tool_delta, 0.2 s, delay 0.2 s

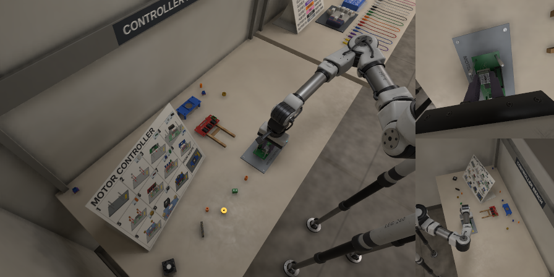R 273 857 539, -1 100 0, -78 -1 63, 21. Base. Camera 900, 2 83 56, 100 -2 0

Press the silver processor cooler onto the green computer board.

R500500502500500500515 B500500500
